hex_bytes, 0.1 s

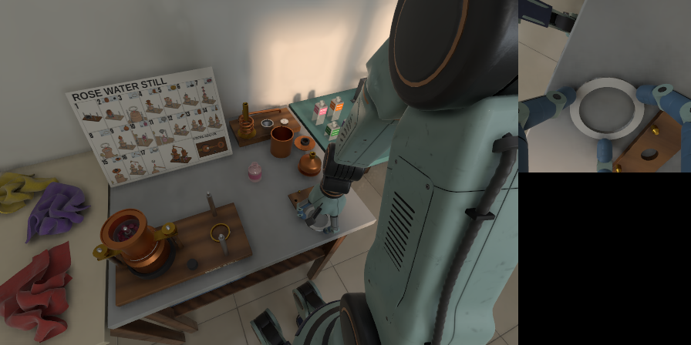R 177 612 321, 0 100 1, -36 -1 93, 71, tips 0 -41 147, 38 22 146, -39 23 147. Base. Camera 627, 0 78 63, 100 0 0

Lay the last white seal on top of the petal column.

8007FF7F78008008009F280081080080080080080C7EF7FE800800800
